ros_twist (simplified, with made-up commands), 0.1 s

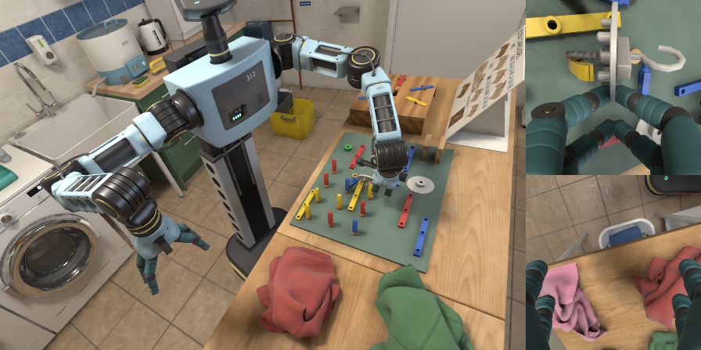R 361 -441 257, 0 0 -100, 0 100 0, 112, tips 19 -66 131, 19 66 131, -19 66 131, -19 -66 131. L 513 164 74, -18 37 -91, -13 91 39, 0, tips 19 6 130, 19 -7 130, -19 -4 130, -19 6 130. Base. Camera 796 -450 776, -62 40 -68, 67 71 -19

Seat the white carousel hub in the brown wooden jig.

right_twist: {linear: {x: 0.000, y: 0.000, z: 0.000}, angular: {x: 0.00, y: 0.00, z: 0.00}}
right_gripper: {position: 0.112}
right_thumb: {thumb_x: 0.000, thumb_y: 0.000, thumb_z: 0.000}
right_index: {index_x: 0.000, index_y: 0.000, index_z: 0.000}
right_middle: {middle_x: 0.000, middle_y: 0.000, middle_z: 0.000}
right_ring: {ring_x: 0.000, ring_y: 0.000, ring_z: 0.000}
left_twist: {linear: {x: -0.031, y: 0.054, z: 0.100}, angular: {x: 0.00, y: 0.00, z: 0.00}}
left_gripper: {position: 0.000}
left_thumb: {thumb_x: 0.000, thumb_y: 0.000, thumb_z: 0.000}
left_index: {index_x: 0.000, index_y: 0.000, index_z: 0.000}
left_middle: {middle_x: 0.000, middle_y: 0.000, middle_z: 0.000}
left_ring: {ring_x: 0.000, ring_y: 0.000, ring_z: 0.000}
cmd_vel: {linear: {x: 0.000, y: 0.000}, angular: {z: 0.00}}
